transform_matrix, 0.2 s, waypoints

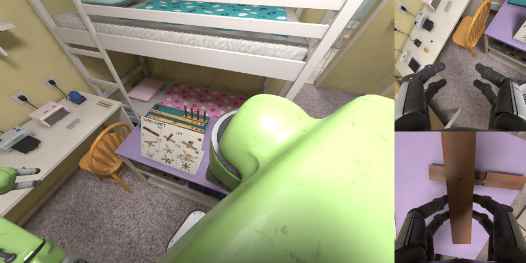R 182 -710 121, 1 0 -100, -79 -61 0, 37, tips 18 -26 146, 18 28 146, -18 28 146, -18 -26 146. L 599 194 448, 57 0 -82, -54 -75 -38, 56, tips 18 36 146, 18 -36 146, -18 -36 146, -18 36 146. Base. Head -50 52. Camera 80 -60 862, 39 -47 -79, -77 -64 0
right matrix: 0.611 -0.792 0.010 0.182 -0.792 -0.611 -0.005 -0.710 0.010 -0.005 -1.000 0.121; gripper: 0.037; thumb: 0.018 -0.026 0.146; index: 0.018 0.028 0.146; middle: -0.018 0.028 0.146; ring: -0.018 -0.026 0.146
left matrix: 0.615 -0.541 0.573 0.599 -0.661 -0.751 0.001 0.194 0.430 -0.379 -0.820 0.448; gripper: 0.056; thumb: 0.018 0.036 0.146; index: 0.018 -0.036 0.146; middle: -0.018 -0.036 0.146; ring: -0.018 0.036 0.146
base: 0.000 0.000 0.000
head: -0.876 0.908

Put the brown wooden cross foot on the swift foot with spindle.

right matrix: 0.518 -0.855 0.004 0.148 -0.855 -0.518 -0.006 -0.724 0.008 0.000 -1.000 0.113; gripper: 0.022; thumb: 0.018 -0.002 0.137; index: 0.018 -0.009 0.129; middle: -0.018 -0.008 0.130; ring: -0.018 0.008 0.132
left matrix: 0.616 -0.541 0.573 0.600 -0.661 -0.750 0.002 0.194 0.429 -0.380 -0.820 0.448
